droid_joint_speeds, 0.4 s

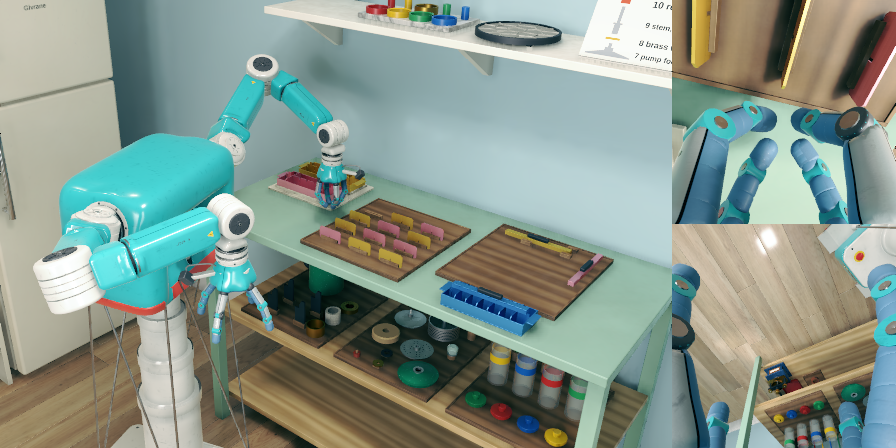R joints 86 82 -61 117 109 -98 -34, 391 -314 206, 0 0 -100, 0 100 0, 126, tips 0 -73 123, 72 0 123, 0 72 123, -72 0 123. L joints 40 121 -52 129 -73 65 -25, 280 482 90, -1 0 -100, 67 -74 0, 18, tips 0 16 123, 16 0 123, 0 -16 123, -16 0 123. Torso joints 397. Base. Camera 989 -1382 1006, -31 84 -44, 93 36 2

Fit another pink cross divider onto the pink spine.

[0.00, 0.00, 0.00, 0.00, 0.00, 0.00, 0.00, 0.00, 0.000, 0.000, 0.000, 0.000, 0.000, 0.000, 0.000, 0.000, 0.000, 0.000, 0.000, 0.000, 0.02, -0.47, 0.23, 0.28, -0.34, 0.25, 0.20, 0.86, 0.000, 0.000, 0.000, 0.000, 0.000, 0.000, 0.000, 0.000, 0.000, 0.000, 0.000, 0.000, 0.000, 0.000, 0.000, 0.000]
